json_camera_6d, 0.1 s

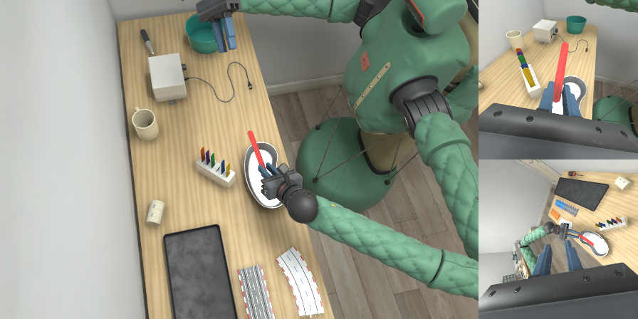R -30 -280 960, 22 96 17, -68 2 74, 26. L 79 27 1182, -43 -47 77, 90 -26 35, 17. Camera 1255, 3 -43 -90
{"right": {"position": [-0.030, -0.280, 0.960], "rotation": [-0.702, 0.283, -0.653, -0.676, 0.024, 0.736], "gripper": 0.026}, "left": {"position": [0.079, 0.027, 1.182], "rotation": [-0.039, -0.844, -0.534, 0.900, -0.262, 0.349], "gripper": 0.017}}

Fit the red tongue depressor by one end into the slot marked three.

{"right": {"position": [-0.029, -0.271, 0.962], "rotation": [-0.702, 0.283, -0.653, -0.676, 0.024, 0.737], "gripper": 0.026}, "left": {"position": [0.069, -0.005, 1.131], "rotation": [0.024, -0.789, -0.614, 0.841, -0.316, 0.438], "gripper": 0.000}}
